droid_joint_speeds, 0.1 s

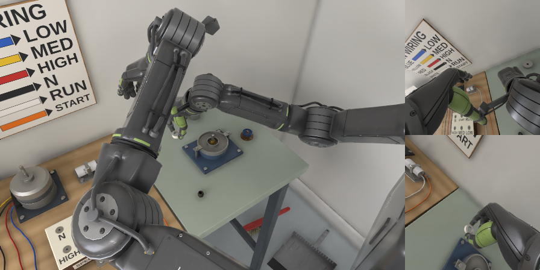R joints 48 11 -40 81 12 -84 42, 617 -102 68, 1 -1 -100, 99 -12 1, 11, tips 15 28 124, 15 64 126, 7 44 66, -10 40 58, -21 40 53. L joints 83 9 -63 82 44 -98 59, 578 -6 260, 0 0 -100, -100 0 0, 96, tips 15 12 123, 21 -106 124, 4 -106 125, -13 -107 122, -28 -104 102. Torso joints 430. Base. Camera 152 336 693, 45 -54 -71, -76 -65 0

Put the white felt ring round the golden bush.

[-0.30, 0.37, 0.18, 0.94, 0.10, -0.52, 0.08, 1.00, 0.000, 0.000, 0.000, 0.000, 0.000, 0.000, 0.000, 0.000, -0.009, 0.000, 0.000, 0.000, -0.003, 0.006, -0.011, 0.00, 0.00, 0.00, 0.00, 0.00, 0.00, 0.00, 0.00, 0.000, 0.000, 0.000, 0.000, 0.000, 0.000, 0.000, 0.000, 0.000, 0.000, 0.000, 0.000, 0.000, 0.000, 0.000, 0.000, 0.000, 0.000, 0.00]
